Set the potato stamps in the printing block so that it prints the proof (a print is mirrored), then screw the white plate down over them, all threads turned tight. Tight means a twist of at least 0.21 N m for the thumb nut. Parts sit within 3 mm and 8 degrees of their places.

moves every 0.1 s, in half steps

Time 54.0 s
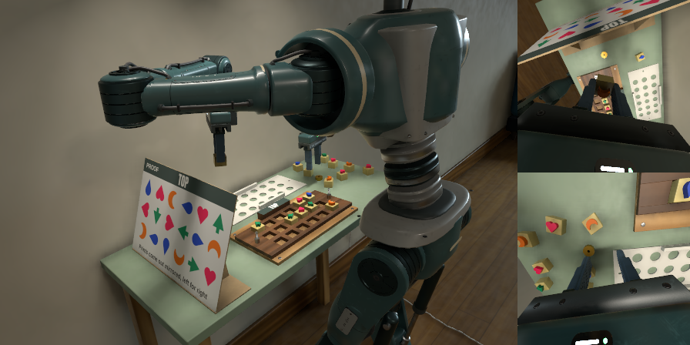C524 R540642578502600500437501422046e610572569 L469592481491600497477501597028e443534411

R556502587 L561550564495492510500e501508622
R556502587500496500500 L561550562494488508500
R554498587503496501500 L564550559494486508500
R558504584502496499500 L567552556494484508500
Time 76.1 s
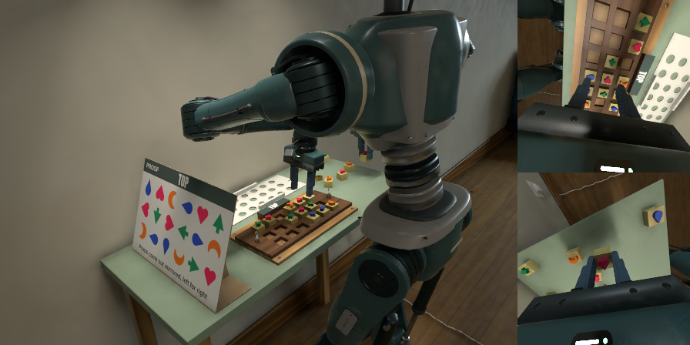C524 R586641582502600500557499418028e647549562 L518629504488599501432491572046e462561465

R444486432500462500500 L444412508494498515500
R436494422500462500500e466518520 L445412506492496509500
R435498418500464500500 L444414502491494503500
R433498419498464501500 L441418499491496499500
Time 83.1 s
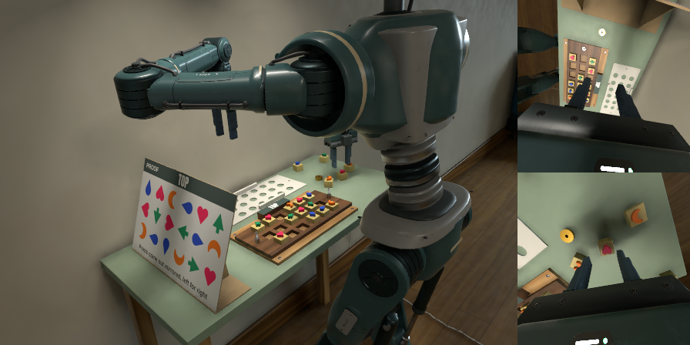C524 R563646580501600500592499539046e628555571 L472583498500600499431501573046e443535429

R508516510
hold
hold
hold
hold
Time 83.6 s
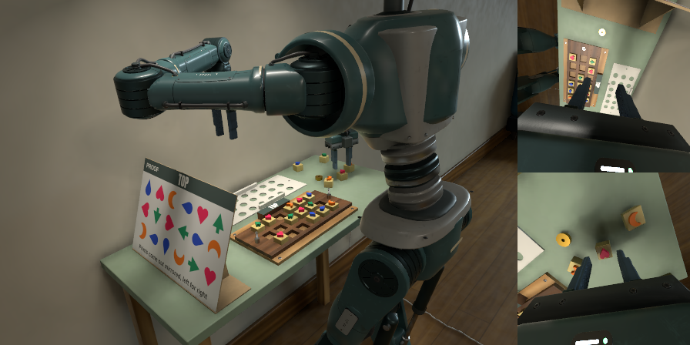C524 R564648581501600501593499537046e628556570 L472583498500600499431501573046e443535429

R500512500500500500496
R500524500
R502530499
R501528502498500501500
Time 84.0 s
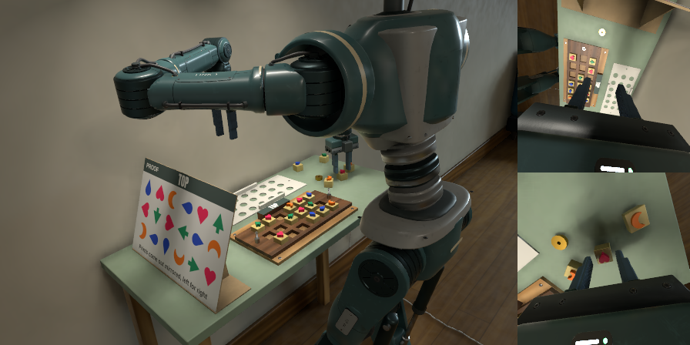C524 R564653581501600501593499537042e627557570 L472583498500600499431501573046e443535429

R500522500
R500518500
R500512500
R500506500
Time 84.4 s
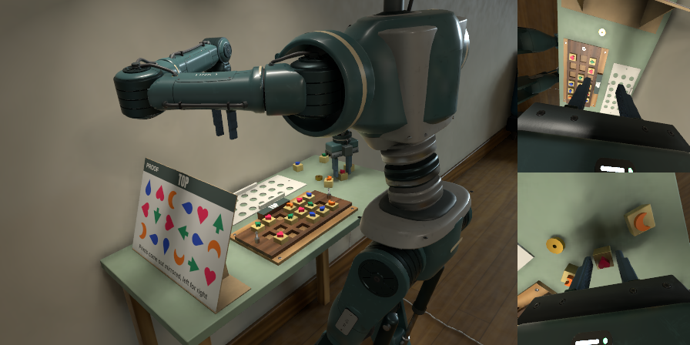C524 R565656581501600500593499537042e625559570 L472583498500600499431501573046e443535429

R500502500
hold
R500500500500500500484
hold
hold
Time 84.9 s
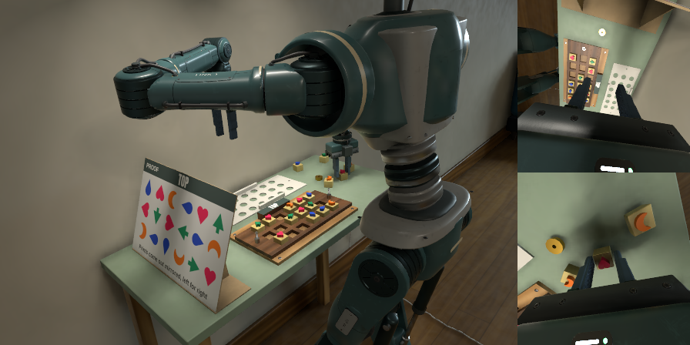C524 R564656581501600500593499537032e625559570 L472583498500600499431501573046e443535429

hold
R500498500
R500480500
R500460500
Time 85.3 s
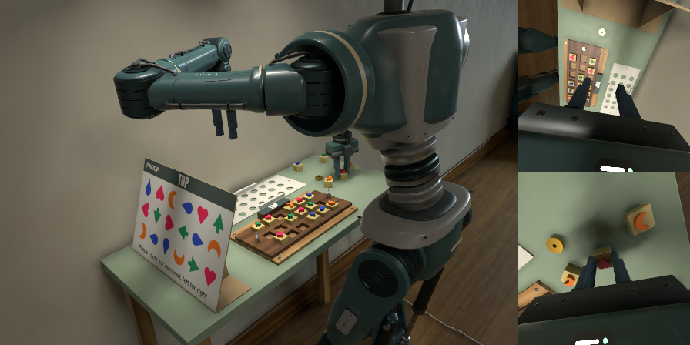C524 R565655581501600500593499537028e626559570 L472583498500600499431501573046e443535429

R497438497500506500500
R495428491499514498500
R485442473500524500500
R475466456500534500500e493492504
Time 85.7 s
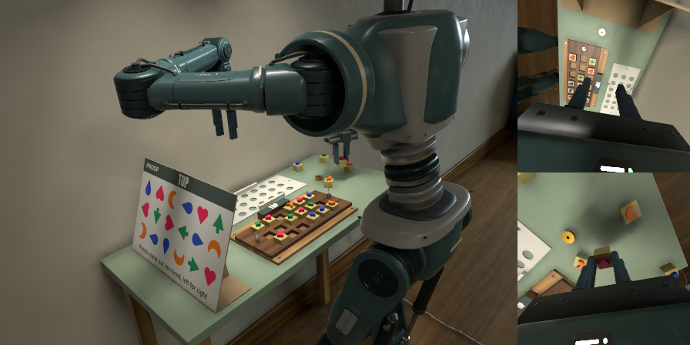C524 R563641579501600500596499528028e629554570 L472583498500600499431501573046e443535429

R468484441500538500500e477502508
R465494434500538500500
R464500430500540500500
R462500430498540501500
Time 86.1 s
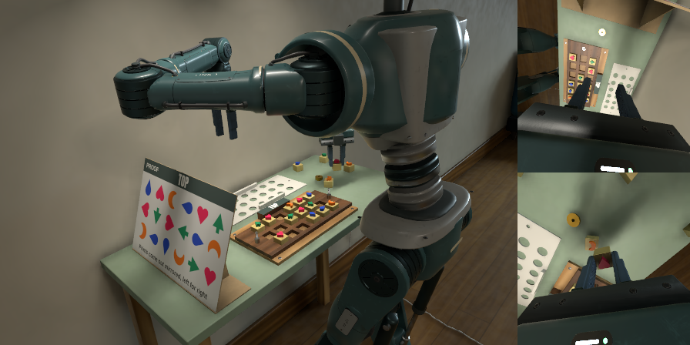C524 R556639565501600501600499500028e624556572 L472583498500600499431501573046e443535429

R462500430498540501500
R464500430500540500500
R462500430500538500500
R463500432500540500500
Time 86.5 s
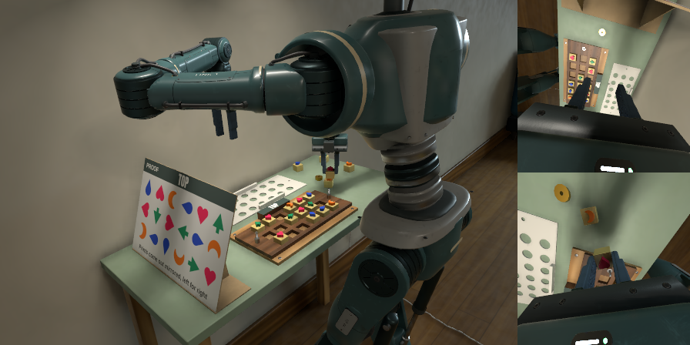C524 R548639550501600501596500471028e615562572 L472583498500600499431501573046e443535429

R463500432500540500500
R464500430500540500500e442528496
R465502434500538500500
R467506439500538500500
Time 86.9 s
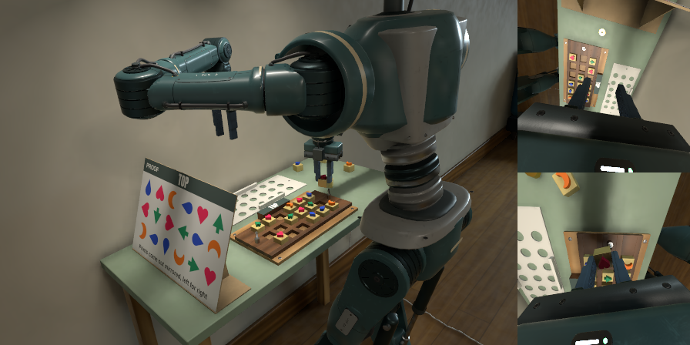C524 R540640535501600501583500445028e603568571 L472583498500600499431501573046e443535429

R473522452500538500500
R482538466500532500500
R492542484500520500500
R498538494
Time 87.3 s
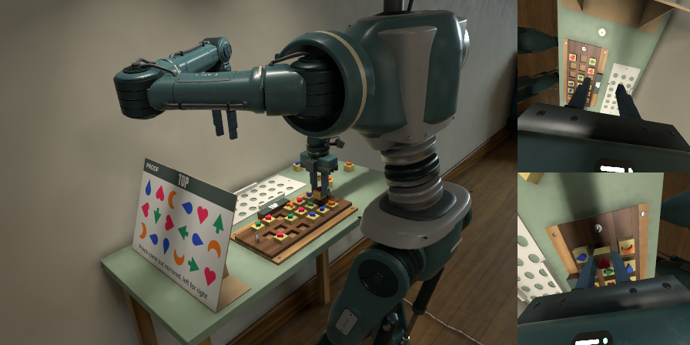C524 R536646528501600502569500428028e596576567 L472583498500600499431501573046e443535429

R500524500
hold
hold
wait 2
R501502502
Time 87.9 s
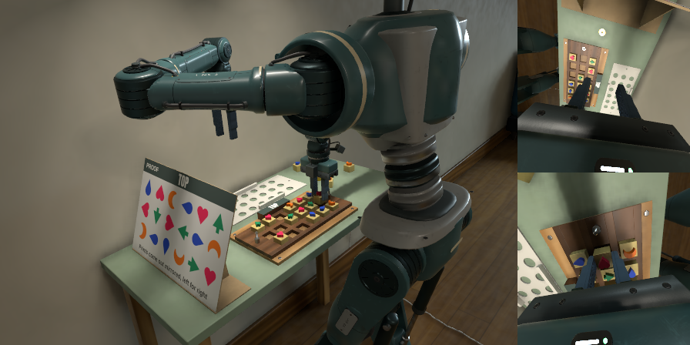C524 R536649528501600502569500427028e596577567 L472583498500600499431501573046e443535429

R501508502498500501500
R501514502
R500516500
R499516498
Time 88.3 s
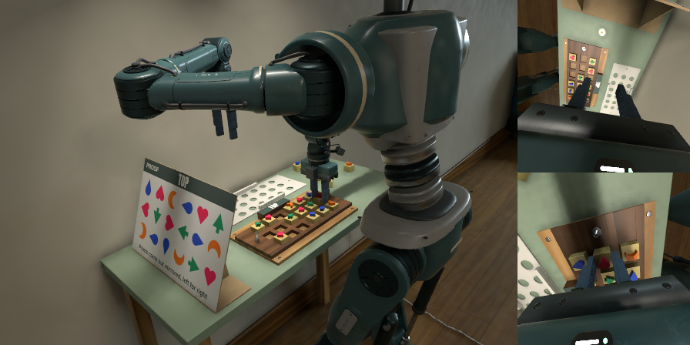C524 R536652528501600501569500427028e597578566 L472583498500600499431501573046e443535429

R500514500
R500510500
R500506500500500500509
hold
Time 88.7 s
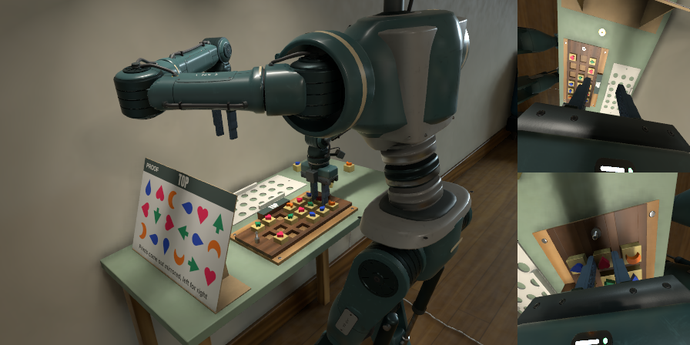C524 R536654528501600501569500427029e596579566 L472583498500600499431501573046e443535429

hold
hold
R500496500
R500480500
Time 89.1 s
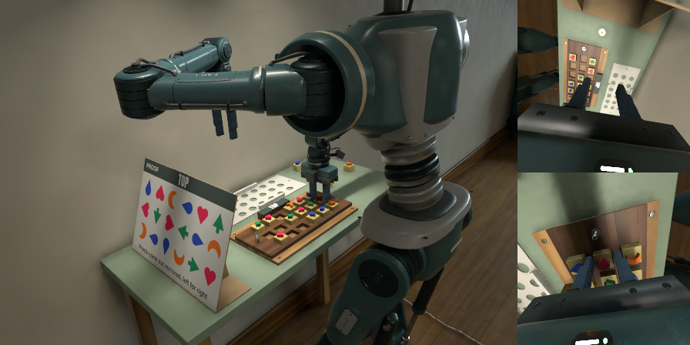C524 R536654528501600501569500427037e596579566 L472583498500600499431501573046e443535429

R501462502500500500509
R503452516500498500500
R505452534500496500500
R513468565499494498500
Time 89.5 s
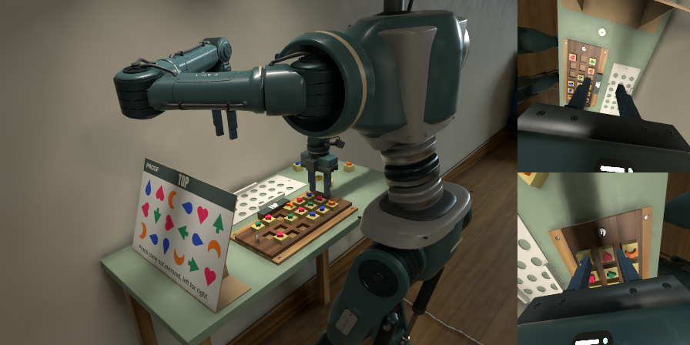C524 R536645531501600501570500428046e599574569 L472583498500600499431501573046e443535429

R518484591500494500500
R521494607500496500500
R522500609500496500500
R520500609500494500500
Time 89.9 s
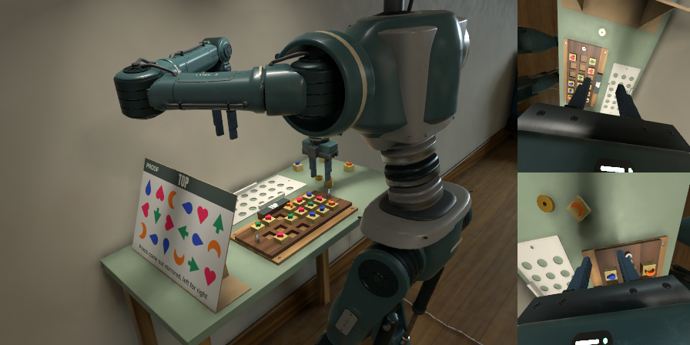C524 R541643553501600500572499431046e609566572 L472583498500600499431501573046e443535429

R522500609500494500500
R522500609502496499500
R521502607503496501500
R522502609501494502500
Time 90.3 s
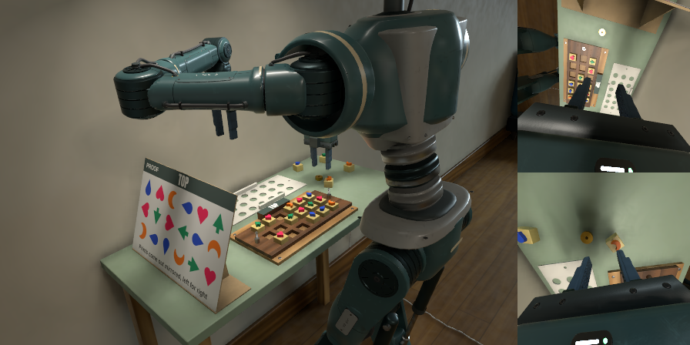C524 R545643576501600500575499434046e615562572 L472583498500600499431501573046e443535429

R522500609500494500500
R520500609502494499500
R521500607
R522500609502496499500
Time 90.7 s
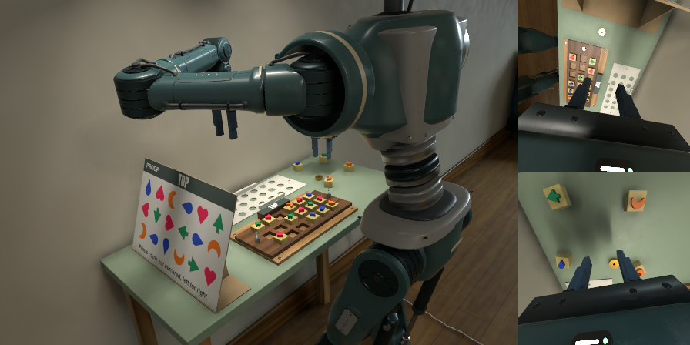C524 R550643599501600500577499436046e614561573 L472583498500600499431501573046e443535429

R522500609500494500500
R520506605500494500500
R519514595502494499500
R513522565
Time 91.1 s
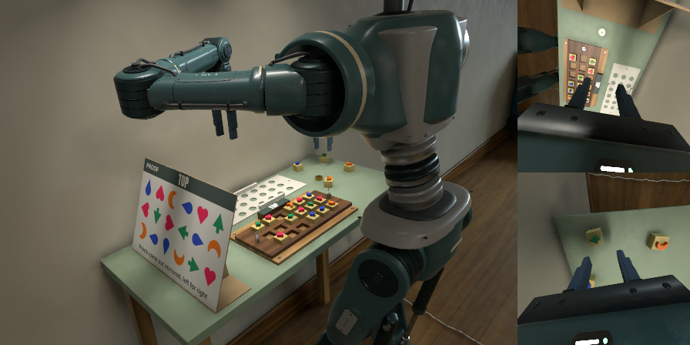C524 R554644621501600499580499439046e605563573 L472583498500600499431501573046e443535429

R507526534502496499500
R504518513
hold
hold
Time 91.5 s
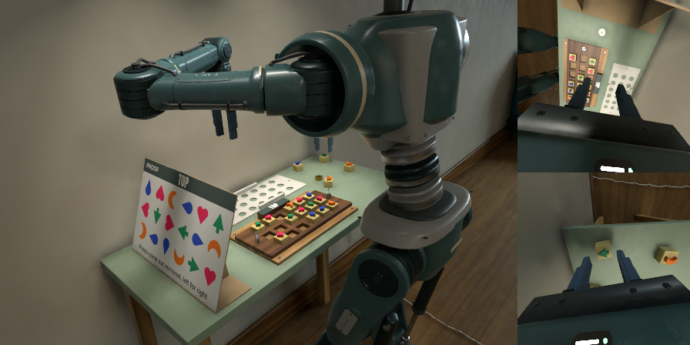C524 R555647625501600499581499441046e600565572 L472583498500600499431501573046e443535429

hold
hold
R500512500500504500496
R501524502500508500500
R500530500500508500500
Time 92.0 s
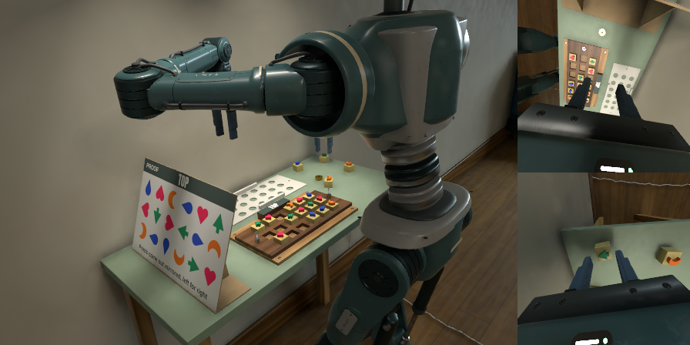C524 R555650625501600500579499439042e598566572 L472583498500600499431501573046e443535429

R500530500
R500524500500502500500
R500520500
R500512500
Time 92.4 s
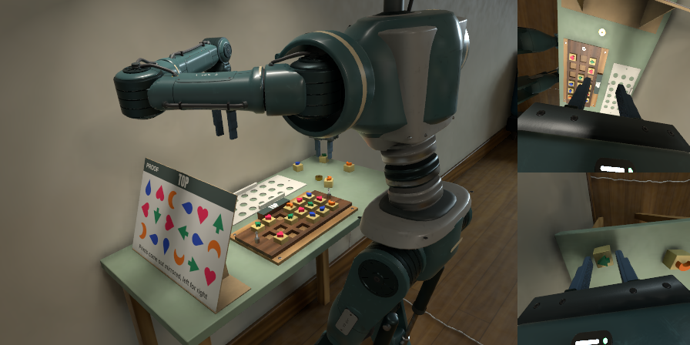C524 R555655625501600499578499437042e595569570 L472583498500600499431501573046e443535429

R498506501
R501502502
hold
hold
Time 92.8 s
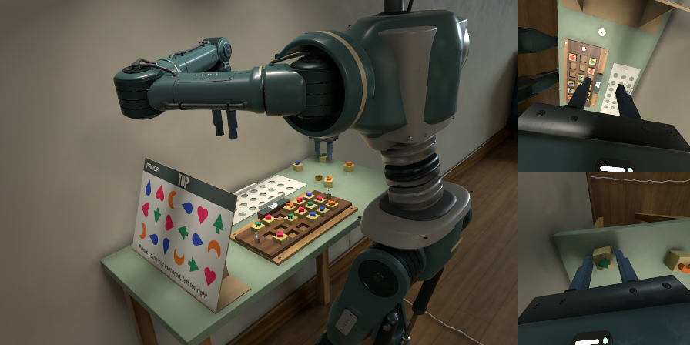C524 R555656625501600499578499437042e594570570 L472583498500600499431501573046e443535429

R500500500500500500484
hold
hold
hold
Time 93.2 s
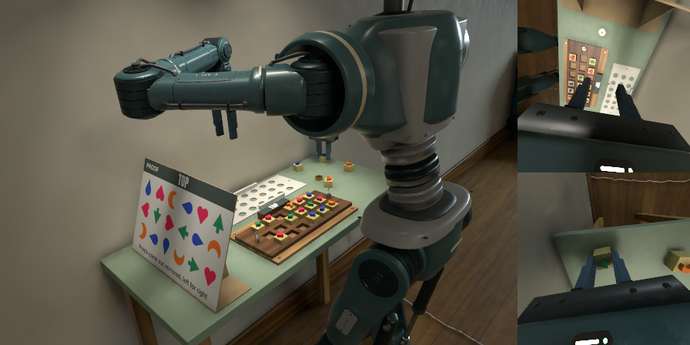C524 R555656625501600499578499437029e594570570 L472583498500600499431501573046e443535429

R498496501
R500480500
R500460500
R499442496500494500500
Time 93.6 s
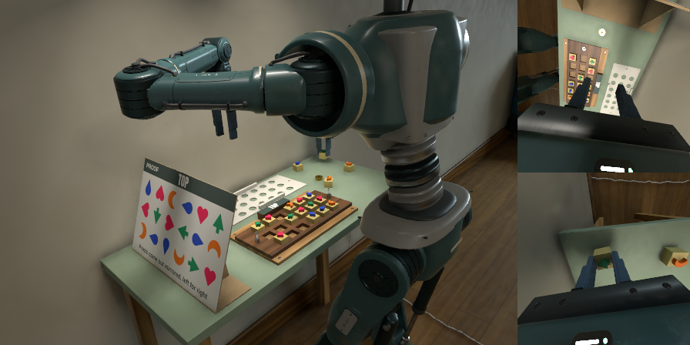C524 R555652626501600500578499437028e597567571 L472583498500600499431501573046e443535429

R496434487500488500500
R486444458500480500500
R477462430500472500500e547470508
R469480407497468499500
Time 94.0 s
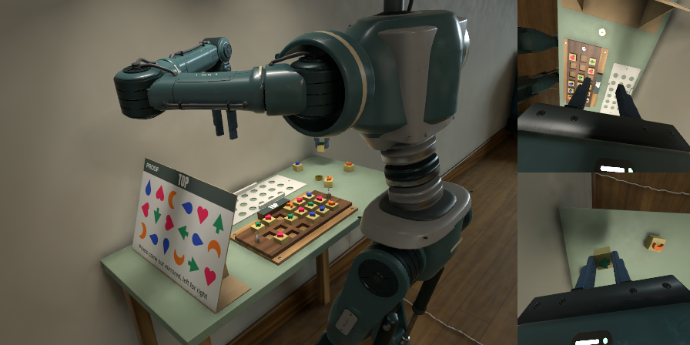C524 R552640615501600500587499451028e607560574 L472583498500600499431501573046e443535429

R466492398498470501500
R464500392498472501500
R466500393500472500500
R465500394500472500500
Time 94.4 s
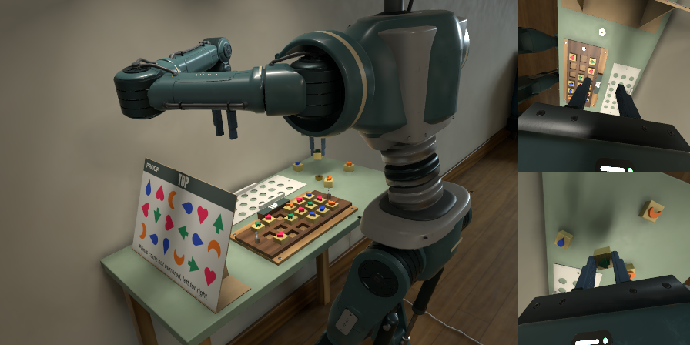C524 R545639595501600501595499469028e611559574 L472583498500600499431501573046e443535429

R465500394498472501500
R465500394497472499500
R465500396497472499500
R465500394498472501500
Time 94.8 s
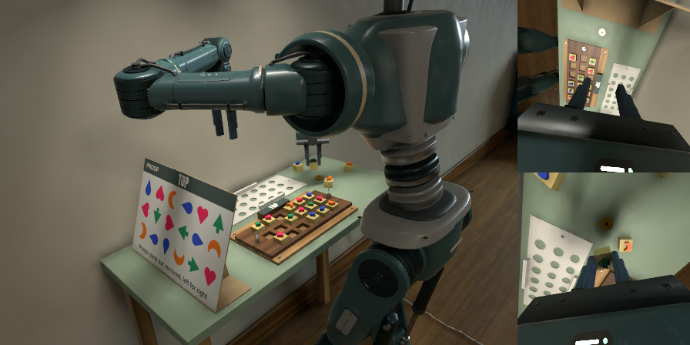C524 R537640570501600500600499492028e608561573 L472583498500600499431501573046e443535429

R466500393500472500500
R467500395500474500500
R465500396500474500500
R465500396500472500500e438514491
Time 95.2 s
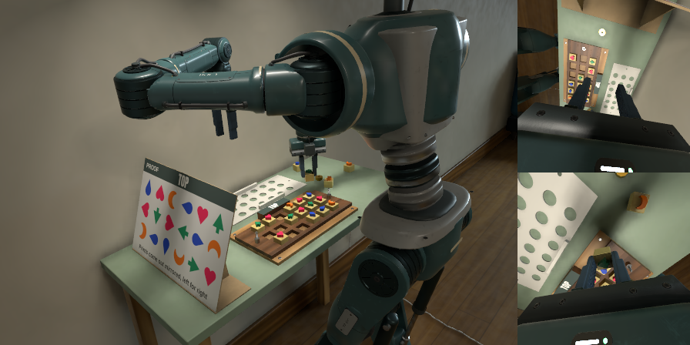C524 R529640547501600501599499512028e598565572 L472583498500600499431501573046e443535429

R465498396498472501500
R465498396498472501500
R465500396500472500500
R465500396500472500500
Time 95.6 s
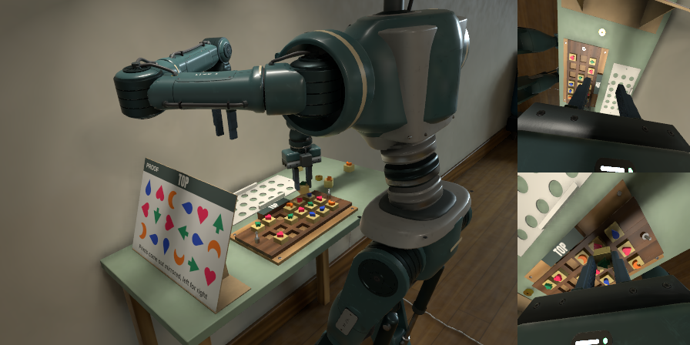C524 R522640525501600501595499533028e583569568 L472583498500600499431501573046e443535429

R465500396498474501500
R466500398500474500500
R466500398500472500500
R466504398500470500500
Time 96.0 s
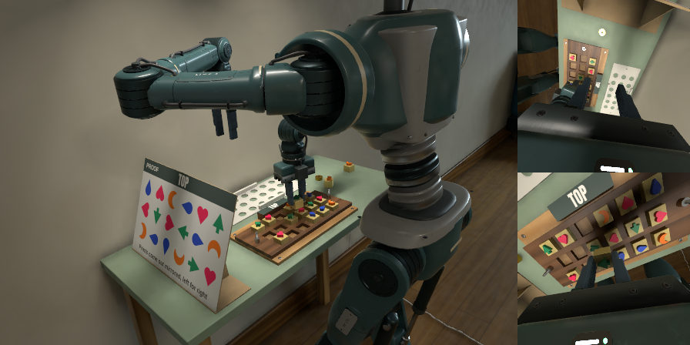C524 R514640503501600501586499551028e565573558 L472583498500600499431501573046e443535429

R467512401500468500500
R474524422500470500500
R484534451498474501500
R493538479498484501500
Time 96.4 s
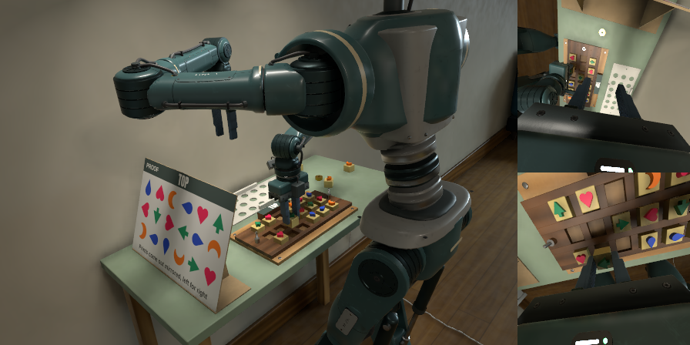C524 R509645488501600501573498568028e554577547 L472583498500600499431501573046e443535429

R498536494
R500522500
hold
hold
R500500500
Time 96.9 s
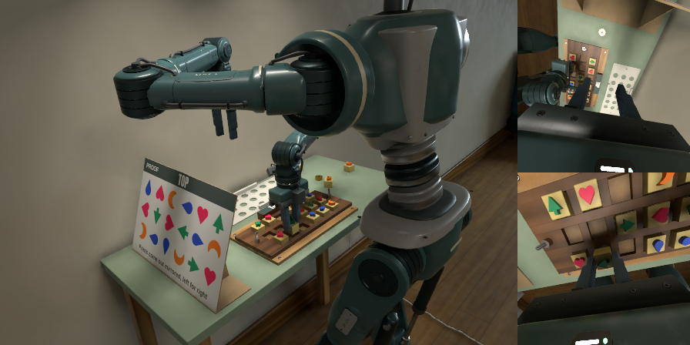C524 R509649488501600501573499568028e554578545 L472583498500600499431501573046e443535429

hold
hold
R500504500503500503500
R500508500506498504500
R502512499
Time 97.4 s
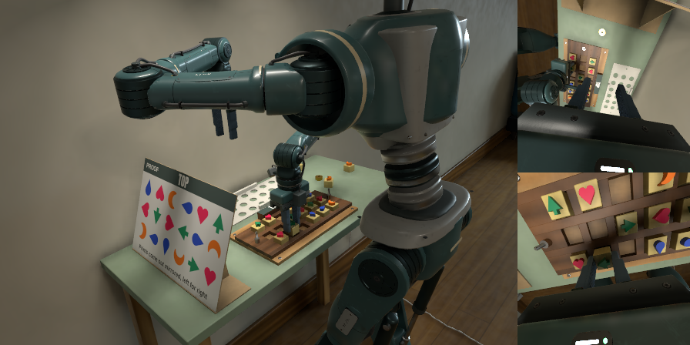C524 R509651488499600504572498569028e553579545 L472583498500600499431501573046e443535429

R500516500
R500516500
R500514500
R500510500
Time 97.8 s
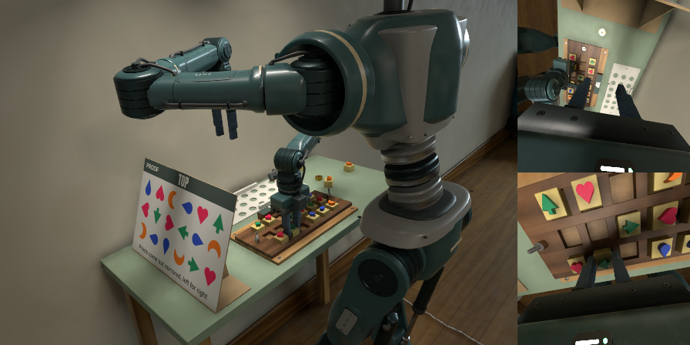C524 R509654488499600504572498569028e554580544 L472583498500600499431501573046e443535429

R500506500500500500509
hold
hold
hold
R501498502
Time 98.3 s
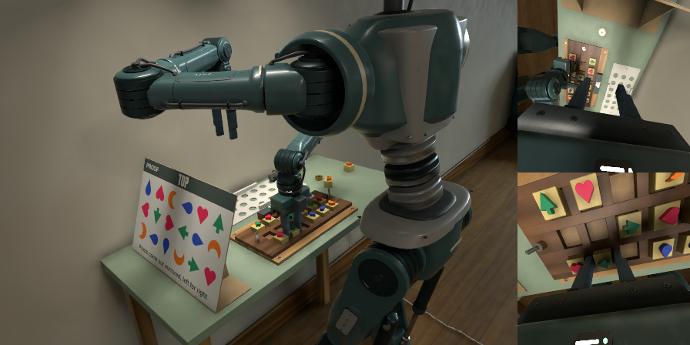C524 R510654488499600504572498569037e554580544 L472583498500600499431501573046e443535429

R500482500
R503466501500500500509
R511456507
R524454515500502500500
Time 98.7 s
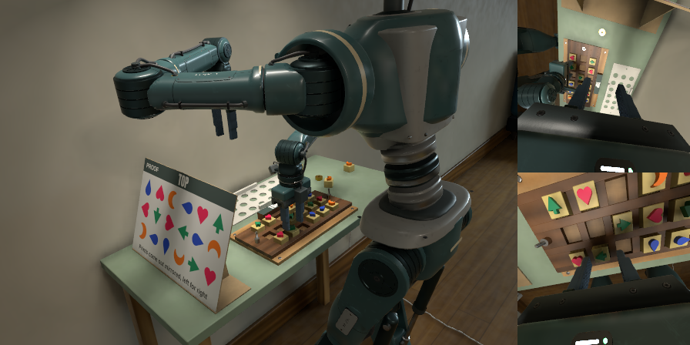C524 R511647489499600503572498569046e554578546 L472583498500600499431501573046e443535429

R547464533
R568480551499502498500
R580492562
R582498561e585490558
